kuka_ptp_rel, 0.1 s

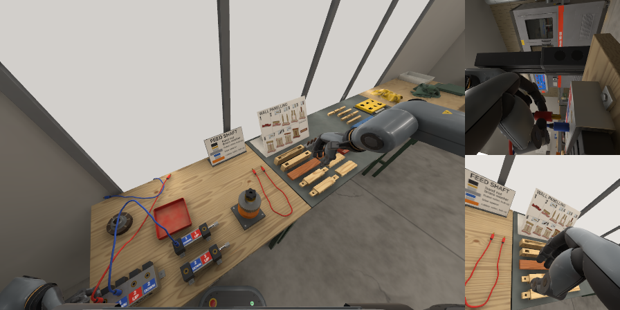R joints 14 102 -14 117 -100 52 -145, 503 -308 351, 0 0 -100, 100 0 0, 27, tips 17 25 124, 25 68 124, 6 69 125, -15 69 121. L joints 7 82 -96 66 -6 100 -52, 145 407 90, 35 -82 -45, 72 55 -43, 2, tips 14 -30 108, 24 -52 109, 6 -45 64, -14 -43 56. Torso joints 791. Base. Camera 131 0 748, 70 0 -71, 0 -100 0

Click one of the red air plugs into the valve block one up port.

L: PTP_REL {A1 -0.13, A2 -0.42, A3 -0.04, A4 -0.53, A5 0.02, A6 0.09, A7 -0.16}
L: GRIP(0.0)
